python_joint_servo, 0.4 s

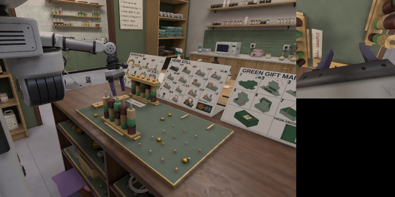R joints -91 109 90 118 66 73 43, 622 181 137, 8 -18 -98, -92 -40 0, 76. Torso joints 604. Base. Camera 137 -560 431, 64 68 -36, 73 -69 1
arm.servo_j([-1.595, 1.894, 1.569, 2.057, 1.150, 1.279, 0.753])
arm.gripper.move(0.076)
torso.move(0.604)
base.move(0.000, 0.000, 0.000)

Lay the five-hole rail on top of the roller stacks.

arm.servo_j([-1.593, 1.905, 1.624, 2.003, 1.218, 1.260, 0.504])
